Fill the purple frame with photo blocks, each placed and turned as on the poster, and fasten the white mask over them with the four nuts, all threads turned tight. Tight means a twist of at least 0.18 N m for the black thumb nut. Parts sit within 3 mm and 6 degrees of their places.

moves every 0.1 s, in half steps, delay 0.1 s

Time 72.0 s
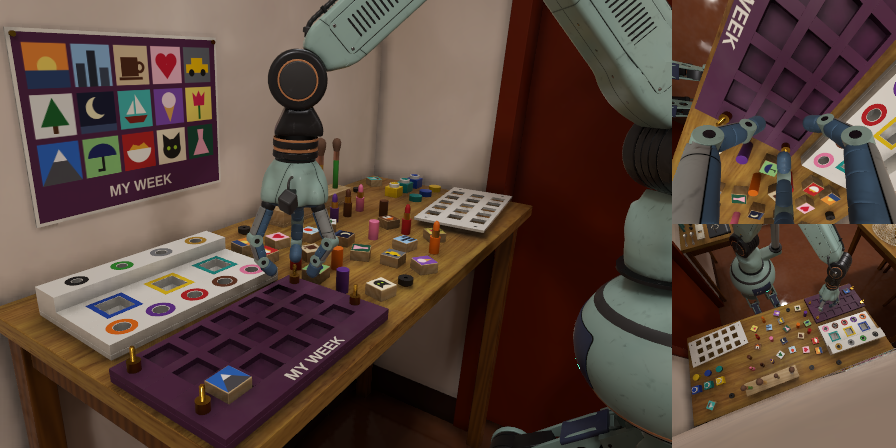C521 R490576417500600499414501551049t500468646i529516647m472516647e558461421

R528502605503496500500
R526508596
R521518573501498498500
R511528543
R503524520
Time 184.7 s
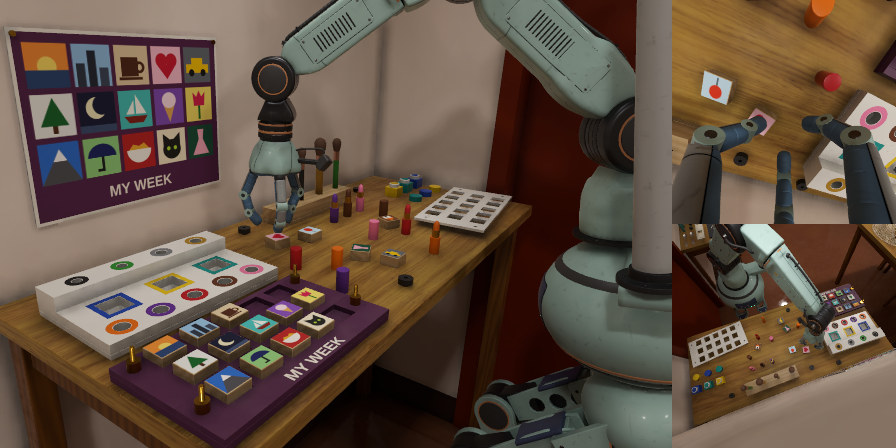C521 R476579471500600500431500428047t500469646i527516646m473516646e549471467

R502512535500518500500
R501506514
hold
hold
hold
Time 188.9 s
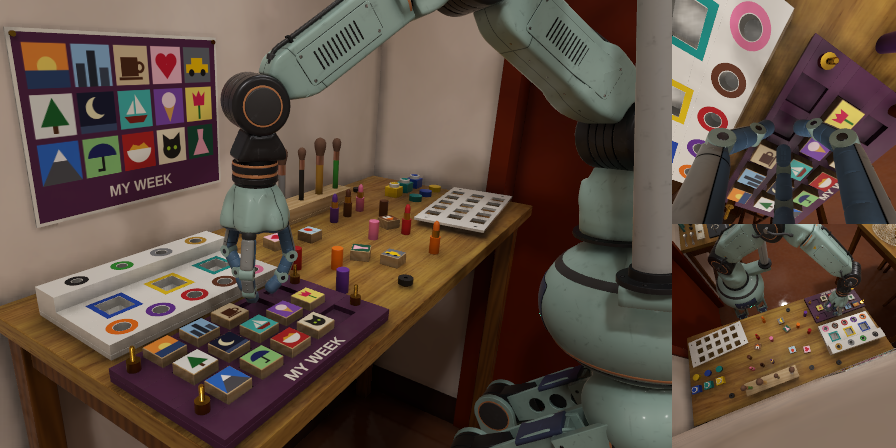C521 R476583410500600500583500444027t500479647i518511647m481511647e545477439

R500476500t500489500i510506500m491506500
R500452503500502500500
R501436524500514500500
R503432547500528500500
R503448568500548500500
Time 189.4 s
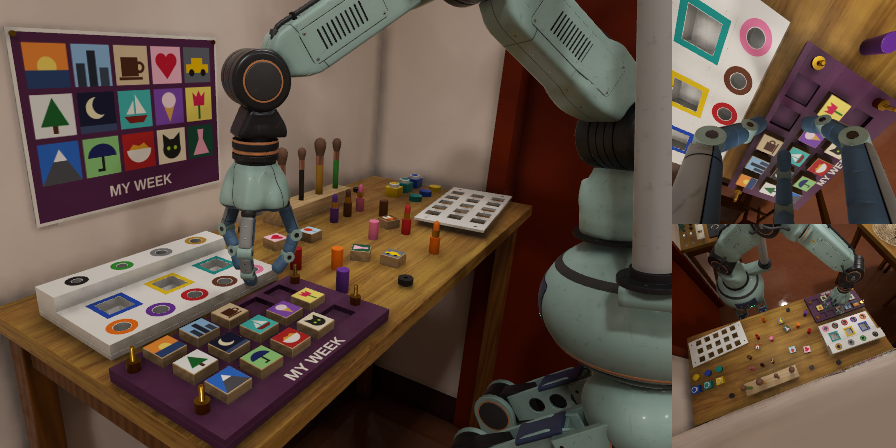C521 R476574411500600500580500441047t500468647i527516647m473516647e548473441

R505470582498564499500
R503486583498568499500
R503494581500570500500
R504498576500570500500
R506500575501570498500
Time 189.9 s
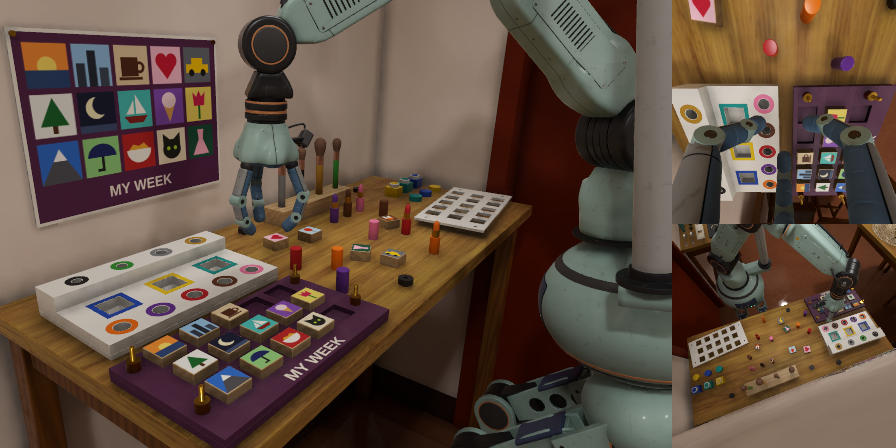C521 R477566432500600500535500406049t500468647i528516647m472516647e553466452

R504500576501572498500
R503500575500570500500
R504500576500570500500
R505502579500568500500
R505502579500564500500
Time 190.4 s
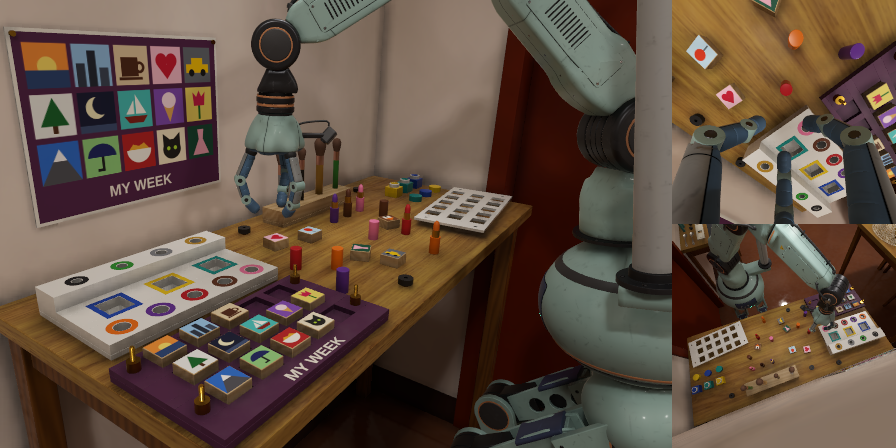C521 R478566453500600500468500405049t500468647i528516647m472516647e555464461

R504502573500558500500
R503504562500544500500
R502506548500530500500
R501504527501516498500
hold
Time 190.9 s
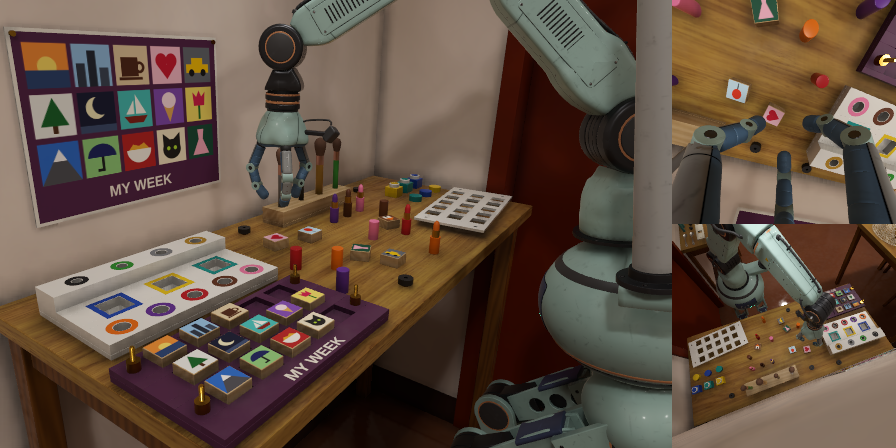C521 R478567472500600499428499430049t500468647i528516647m472516647e555464468

hold
hold
hold
R491502514500498500500
R484510526500494500500
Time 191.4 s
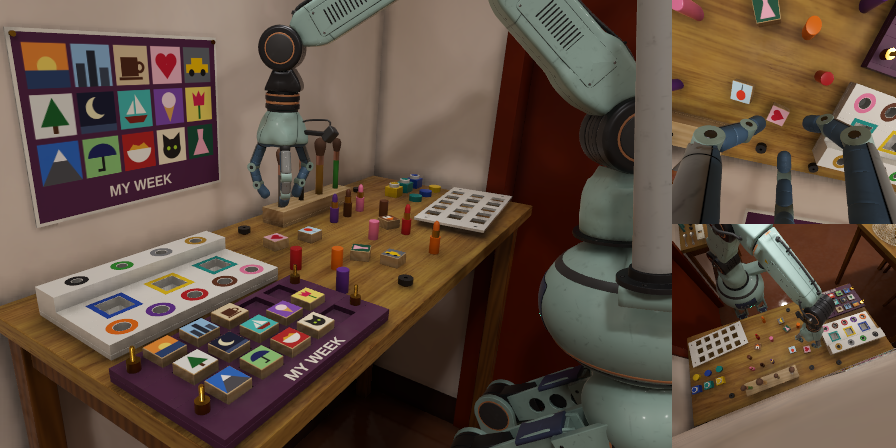C521 R479567473500600500427500432049t500468647i528516647m472516647e555465468

R486538523500490500500
R493562512500488500500
R496562505
R499546502
R502524501
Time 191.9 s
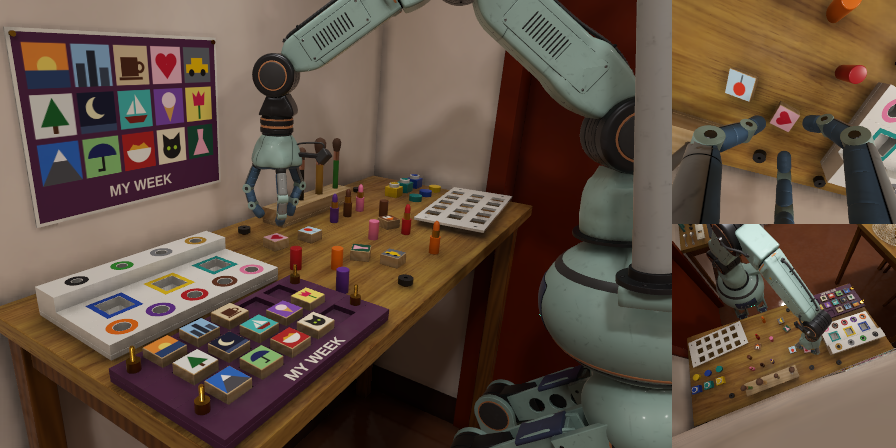C521 R476579477501600500432500427049t500468647i528516647m472516647e549471470

hold
R500500500
hold
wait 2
R500512500
R498524499500498500500
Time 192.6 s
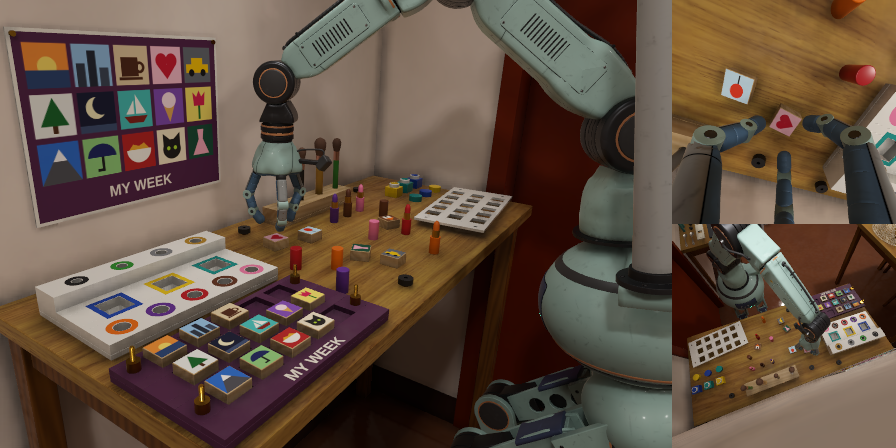C521 R476581477500600500432500427049t500468647i528516647m472516647e549472471

R498532499
R498534499
R500530500
R500522500
R500512500
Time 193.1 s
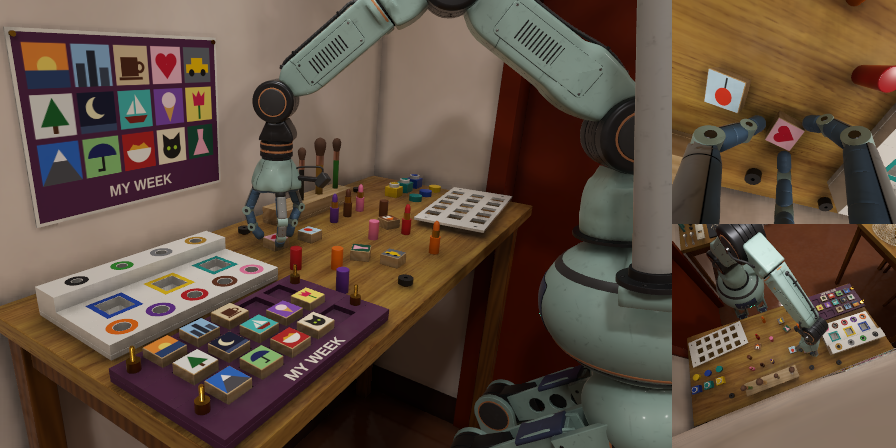C521 R475590477501600500432500426049t500468647i528516647m472516647e546476471

R500504500
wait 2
Rt500506500i490494500m509494500
hold
Rt500506500i495497500m505497500
Rt500506500i499500499m501501499
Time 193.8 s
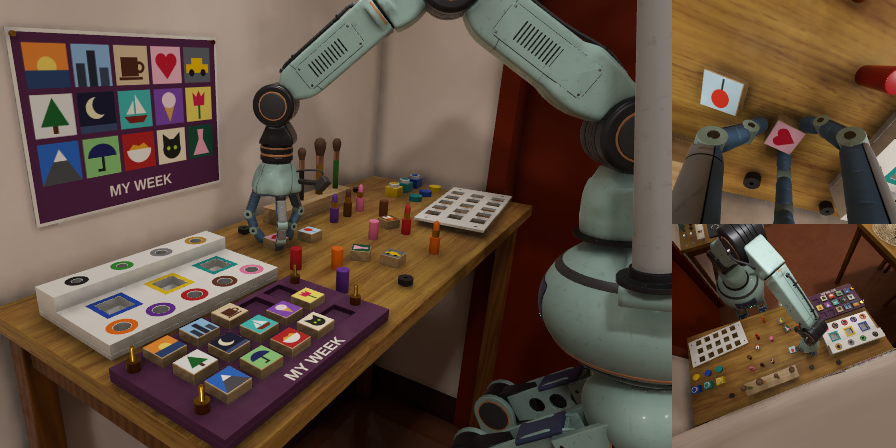C521 R475591477501600500432500426039t500472647i524513648m476513648e545477471

Rt500503499i493498498m506498498
Rt500505498i488495496m511495496
R500494500t500503498i488494496m511494496
R500482500i490495496
R500466490500496500500t500504498
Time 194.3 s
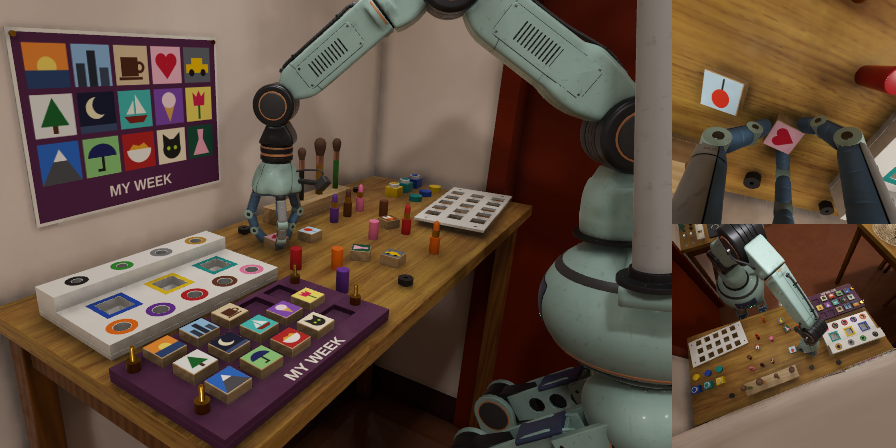C521 R475590477501600500432500426036t500475647i523512647m476512647e545477471

R499450473500488500500m510497497
R499448448500470500500
R500462419500446500500
R498478405500432500500
R498490405500430500500
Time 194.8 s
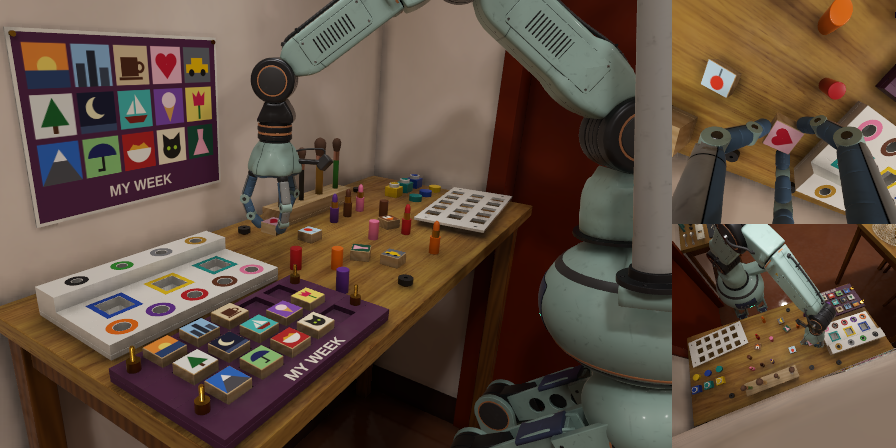C521 R476579466500600500452500412036t500475646i523512647m476512647e549471466

R500496409500430500500
R499500413500428500500
R499500416500428500500
R499500413500428500500
R500502412500430500500
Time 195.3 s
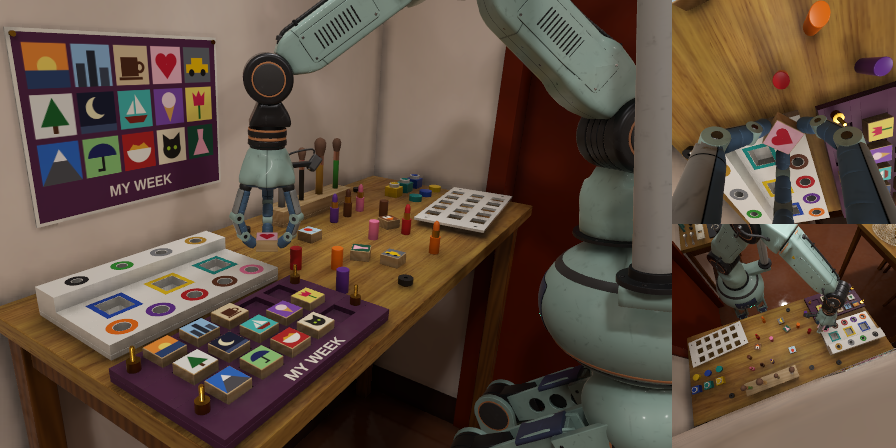C521 R476578441500600500518500402036t500475646i523512647m476512647e549470455

R499502411500430500500
R500504409500432500500i490497497
R500510409500436500500
R500518425497450500500
R498528452497472500500
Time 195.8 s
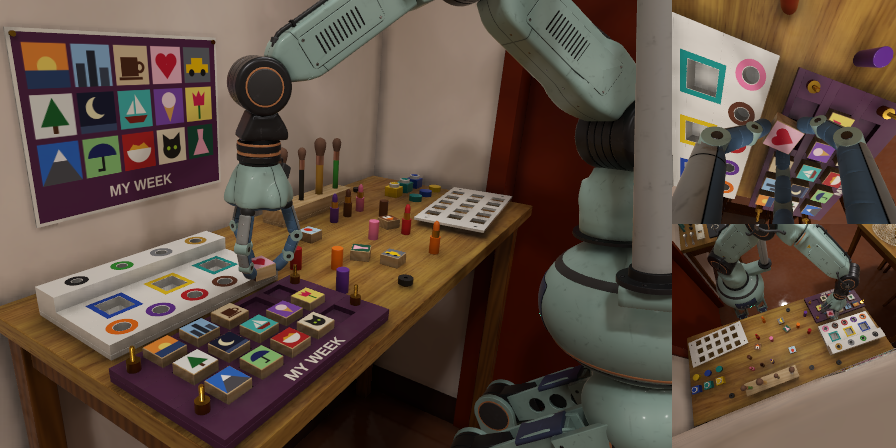C521 R476579416500600501575501433036t500475646i523512647m476512647e547474443

R499526479500488500500
R501514493500496500500
hold
hold
hold
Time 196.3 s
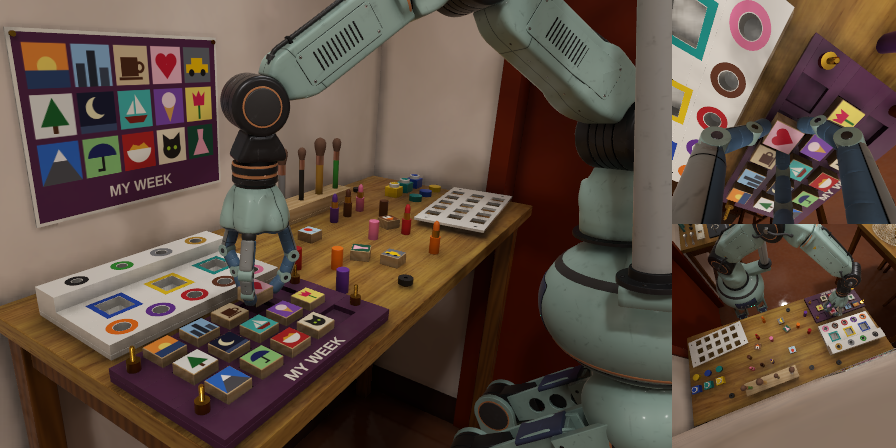C521 R476584409500600500583500445036t500475646i523512647m476512647e545477439

R500500500
R503504500500498500500
R503506500
R501508498
R500508500
R500508500
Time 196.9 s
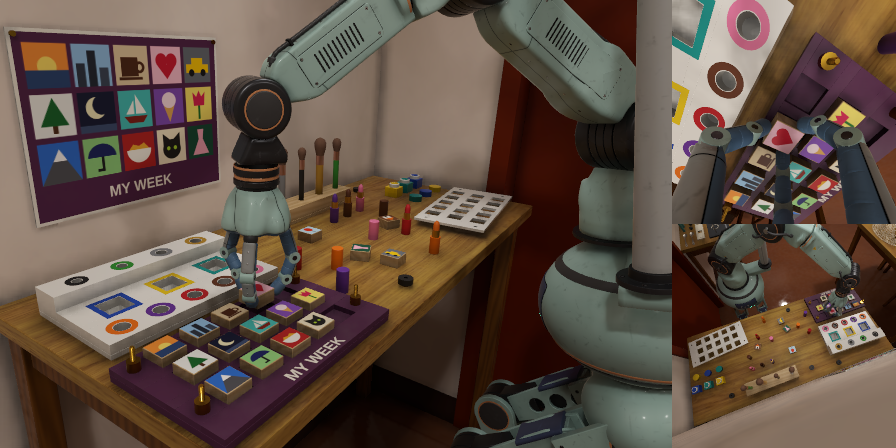C521 R477585409500600500584500445036t500475646i523512647m476512647e545477439

R500506500
R500504500
hold
Rt500503499i489497496m511498497
hold
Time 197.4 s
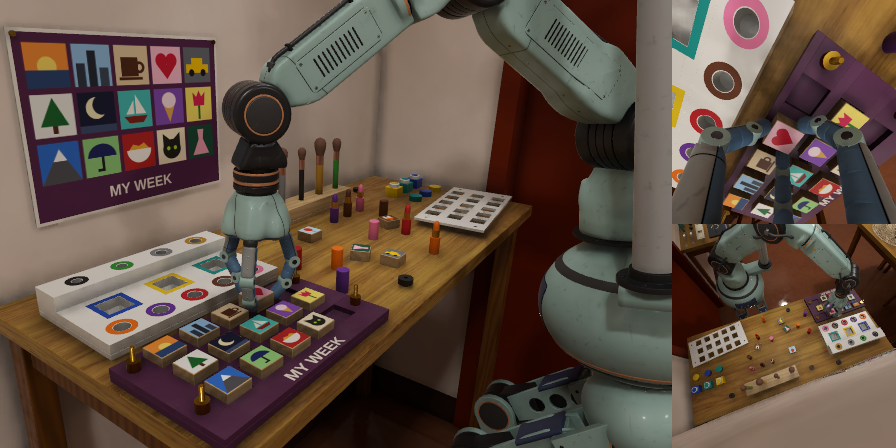C521 R477586409500600500584500445036t500475646i523512647m476512647e544478439

R500500500
R500498500
R501496498
R503498497500498500500
R503502497500496500500
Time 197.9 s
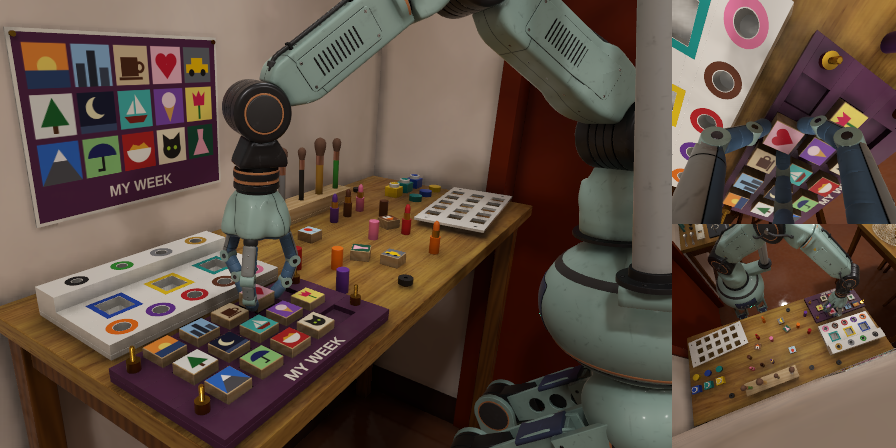C521 R477586409500600500584500445036t500475646i523512647m476513647e545478439

R501504498
R500504500
R500506500
R500506500
hold
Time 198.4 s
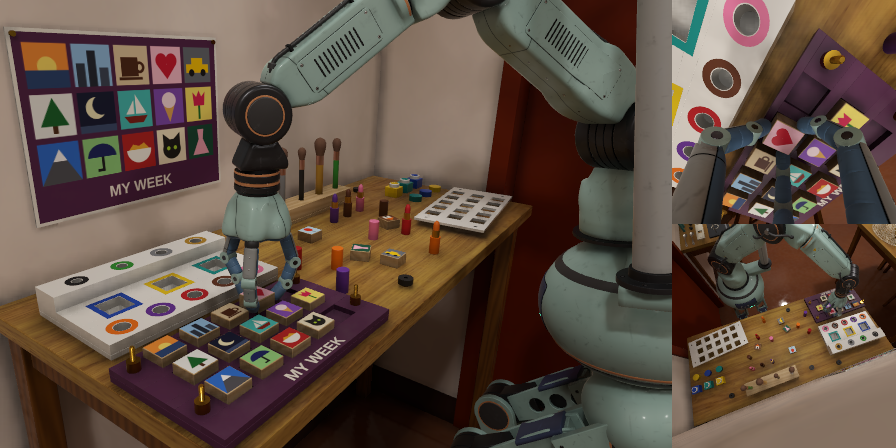C521 R477586409500600500585500447036t500475646i523512647m476512647e544478439

R500498500
hold
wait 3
R501500498
Rt500502499i494498498m506499498
Rt500501500i499500500m501500500
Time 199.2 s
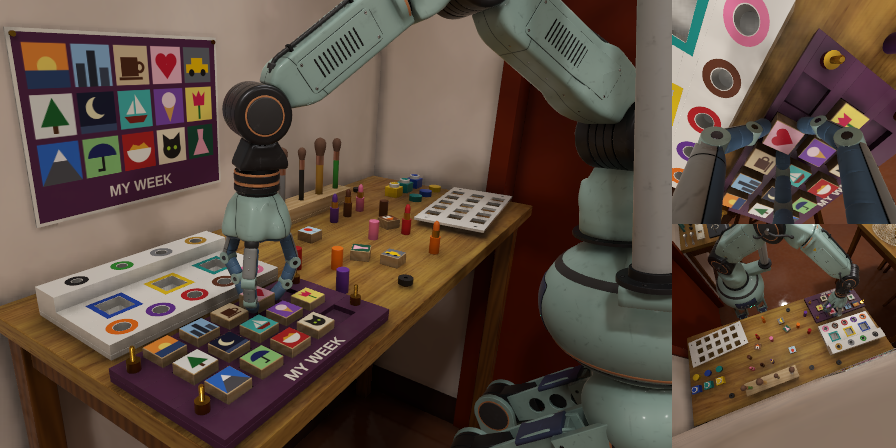C521 R477586409500600500585500447036t500475646i523512647m476512647e544478439

Rt500498500i502501500m498501500
Rt500496500i503502500m497502500
Rt500495500i504503500m496503500
Ri503502500
Rt500499500m497502500
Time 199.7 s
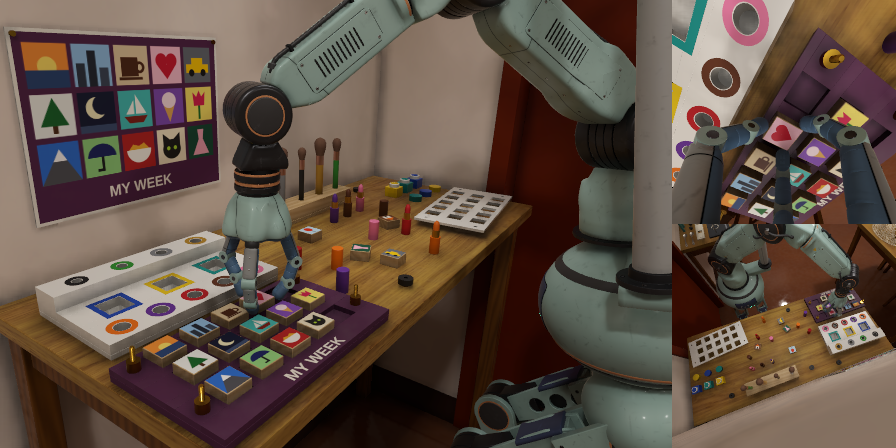C521 R477586409500600500585500447044t500470646i527515647m473514647e545478439

Rm497502500
Rm497502500
R499500502m497501500
R497500503m496501501
hold
R499494502
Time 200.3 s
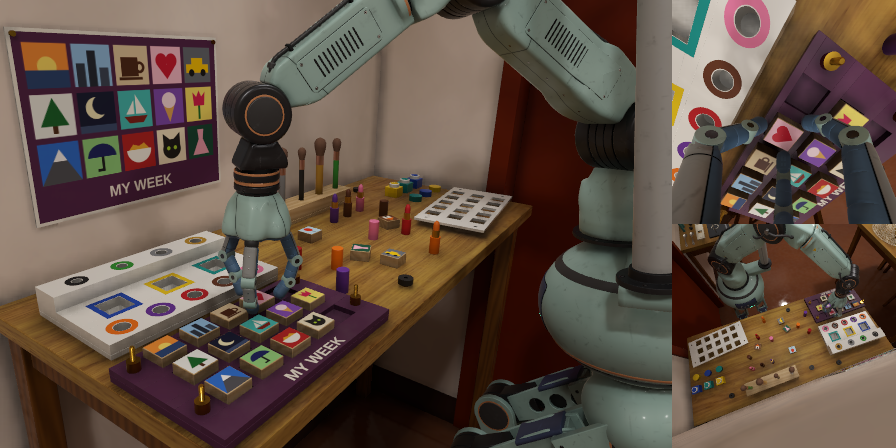C521 R477586409500600500585500447047t500470646i528515648m471516647e544478439

R499476502
R508462515500498500500
R530456543500494500500t500499500m501500499
R551462571500488500500m503500499
R565476593500484500500i500501499
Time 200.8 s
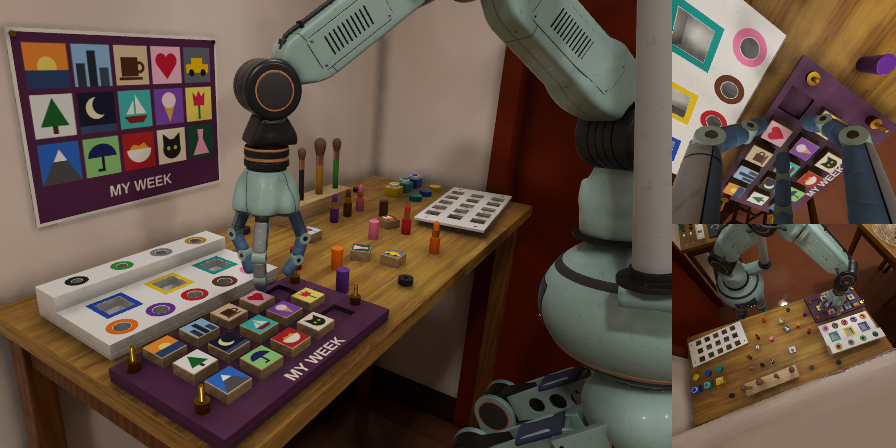C521 R481578416500600500586500449048t500470646i528515648m469516647e548472442

R573490603500480500500
R574498605501478498500i499500499
R575500607503476500500m501500500
R575500607503476500500
R573502603501478498500t500499500
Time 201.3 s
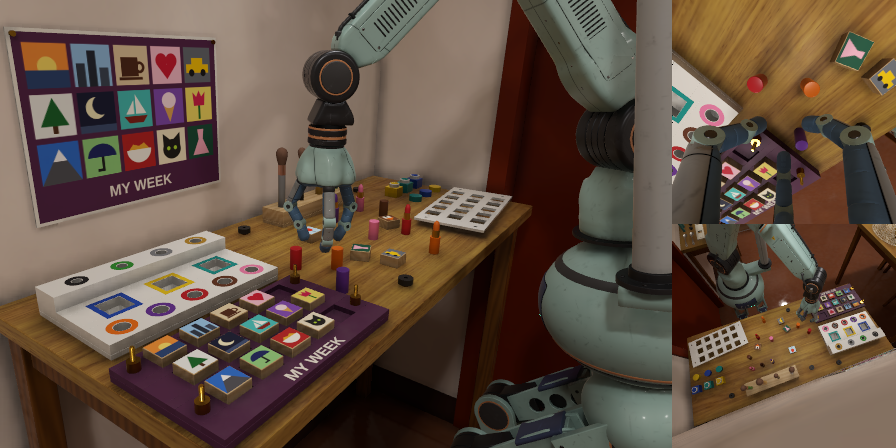C521 R501576445499600500595501468047t500469646i527516646m472516647e563457457

R567508597501482498500
R559516583501486498500
R539524556501490498500
R520524529
R507514511
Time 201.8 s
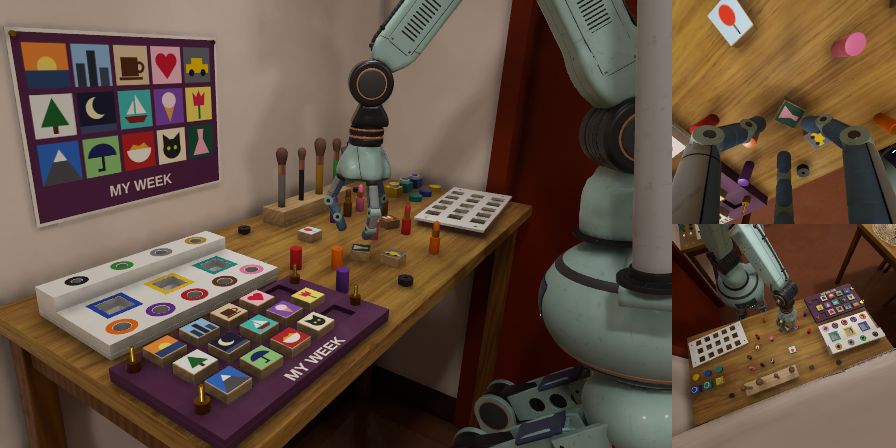C521 R515580466500600499598500481047t500468646i527516646m472516647e572451467

hold
R500500500
hold
R500506500500498500500t500499500i501501500
R502516504500496500500
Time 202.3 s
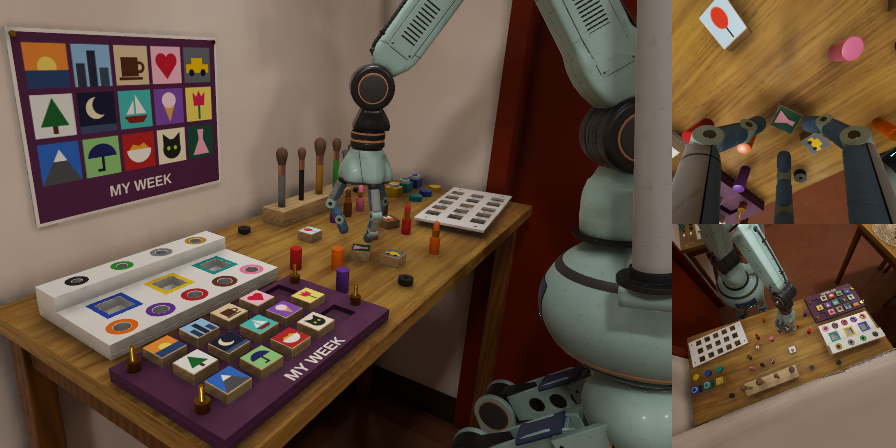C521 R516581467500600500598500482047t500468646i527516646m472516647e572452467

R501524506500496500500
R501532506
R500534503
R500528500
R500518500
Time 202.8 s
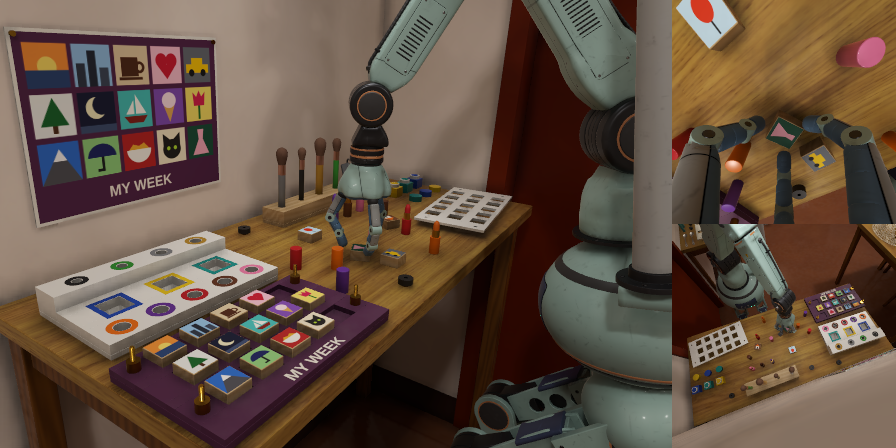C521 R516589468500600500599500484049t500467646i528516647m472516647e567455468

hold
hold
hold
Rt500510500i491495500m505497499
Rt500511500i490494500
Rm505497500
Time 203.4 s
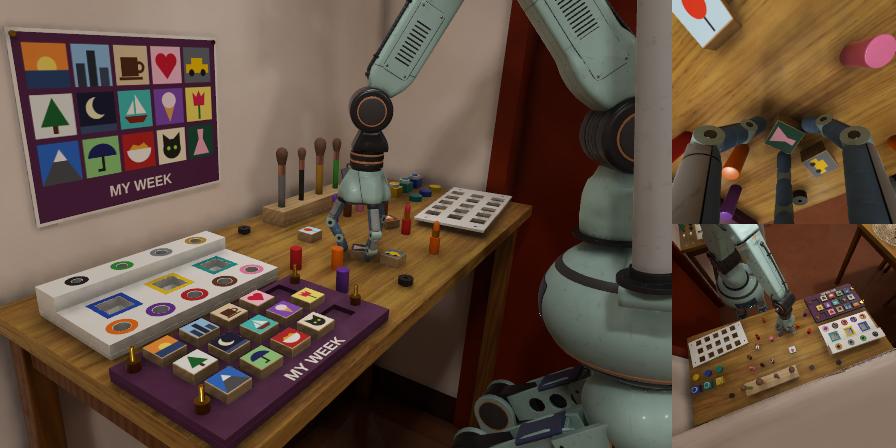C521 R516590468500600500599500484042t500472646i525515647m474515647e565456468

Ri501500500m500501500
Rt500502499i495498498m506497498
Rt500503498i492497496m509496497
R500496500m508495497
R500484500t500504499i491496497m509496498
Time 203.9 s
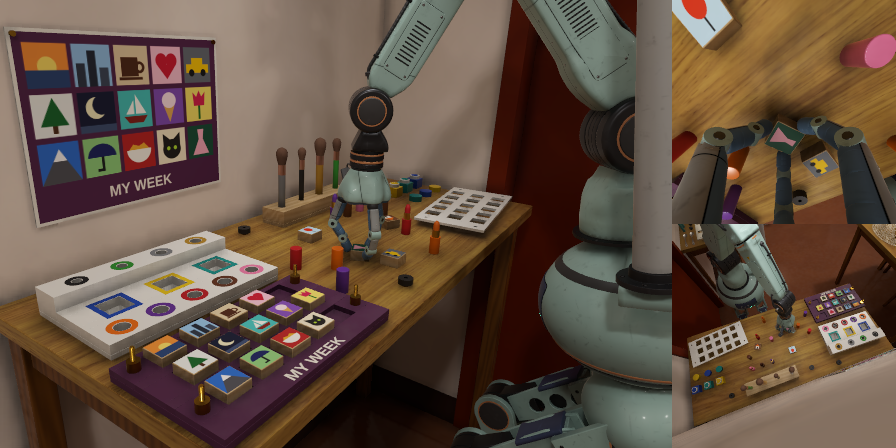C521 R516590468500600500599500484036t500477646i523512647m475514647e565456468

R500464497
R499438494500504500500i492497498
R497428487500522500500
R496438476500550500500
R492454462498570499500
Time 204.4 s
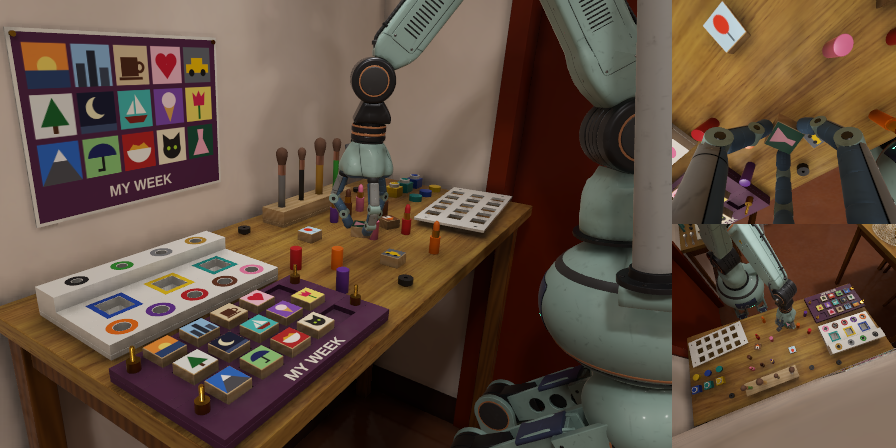C521 R516577466499600500596500472035t500477646i523512647m475514647e574451467

R490470453498576499500
R490484450498578499500
R490494450498578499500i491498497m509497497
R490500450500578500500
R491500451500578500500
